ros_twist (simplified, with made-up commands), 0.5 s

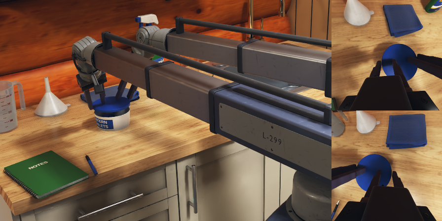R 996 80 88, 44 21 -87, 7 -98 -20, 32. L 999 177 88, 43 -23 -87, -12 -97 20, 32. Camera -460 773 690, 80 -46 -38, -52 -85 -6

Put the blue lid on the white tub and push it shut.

right_twist: {linear: {x: 0.001, y: 0.001, z: -0.016}, angular: {x: 0.00, y: 0.00, z: 0.00}}
right_gripper: {position: 0.031}
left_twist: {linear: {x: -0.001, y: 0.000, z: -0.018}, angular: {x: 0.00, y: 0.00, z: 0.00}}
left_gripper: {position: 0.031}
